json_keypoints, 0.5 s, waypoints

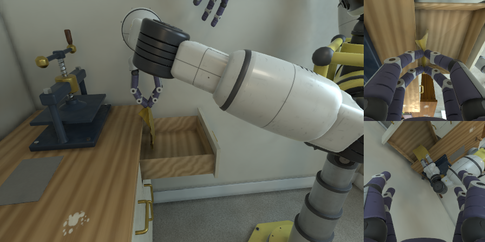R 654 87 1361, 39 42 -82, -20 91 37, 202, tips 29 -117 235, 29 116 235, -29 116 235, -29 -116 235. L 812 301 963, -7 8 -99, -71 -71 0, 0, tips 30 10 236, 29 -14 236, -29 -13 236, -29 10 236. Camera 82 948 1350, 56 -69 -46, -78 -62 -1
{"right": {"points": [607.0, 36.6, 1459.2, 676.0, -14.1, 1320.0, 631.3, 187.3, 1401.0], "thumb": [29.5, -116.6, 234.6], "index": [29.5, 116.5, 234.7], "middle": [-29.5, 116.5, 234.7], "ring": [-29.5, -116.4, 234.7]}, "left": {"points": [821.1, 292.4, 1081.9, 805.4, 294.4, 962.5, 819.5, 308.6, 962.5], "thumb": [29.8, 10.4, 236.0], "index": [29.5, -13.6, 236.2], "middle": [-29.5, -12.9, 235.8], "ring": [-29.5, 9.8, 235.8]}}

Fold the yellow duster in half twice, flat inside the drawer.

{"right": {"points": [607.1, 36.8, 1459.0, 676.1, -14.0, 1319.9, 631.3, 187.5, 1400.8], "thumb": [29.5, -116.6, 234.7], "index": [29.5, 116.3, 234.7], "middle": [-29.5, 116.3, 234.7], "ring": [-29.5, -116.3, 234.7]}, "left": {"points": [796.4, 268.2, 1049.5, 780.6, 270.2, 930.1, 794.7, 284.4, 930.2], "thumb": [29.6, -0.3, 231.6], "index": [29.5, 1.4, 230.2], "middle": [-29.5, 1.5, 230.0], "ring": [-29.5, -3.4, 229.9]}}
